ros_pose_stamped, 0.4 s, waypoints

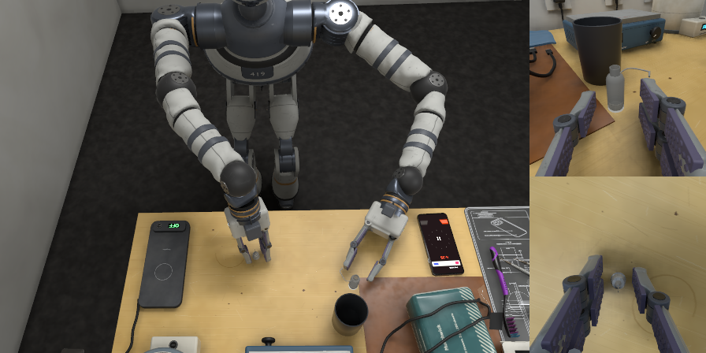R 622 1 26, 24 10 -97, 36 -93 0, 30. L 662 233 33, 81 -52 -25, -54 -84 -1, 44. Camera 1020 60 936, -55 -4 -83, 0 100 -4
right_pose: {position: {x: 0.6219, y: 0.0011, z: 0.0261}, orientation: {x: -0.975, y: -0.179, z: -0.130, w: 0.026}}
right_gripper: {position: 0.0301}
left_pose: {position: {x: 0.6624, y: 0.2335, z: 0.0329}, orientation: {x: 0.758, y: -0.227, z: 0.587, w: 0.171}}
left_gripper: {position: 0.0441}

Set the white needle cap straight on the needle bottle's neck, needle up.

right_pose: {position: {x: 0.6220, y: 0.0010, z: 0.0261}, orientation: {x: -0.975, y: -0.180, z: -0.129, w: 0.026}}
left_pose: {position: {x: 0.6819, y: 0.2219, z: 0.0300}, orientation: {x: 0.759, y: -0.223, z: 0.588, w: 0.169}}
left_gripper: {position: 0.0444}
